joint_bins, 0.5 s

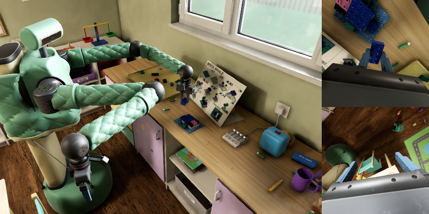R joints 94 13 78 124 81 97 43, 259 -764 959, 0 0 -100, 0 -100 0, 110. L joints 91 10 -92 75 91 -88 -67, 857 -148 837, -1 0 -100, -73 68 1, 30. Torso joints 512. Camera 420 -1374 1712, 18 79 -58, 97 -24 -3

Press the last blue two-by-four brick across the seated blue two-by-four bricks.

128 128 127 128 127 128 128 255 126 93 127 94 127 130 56 0 126
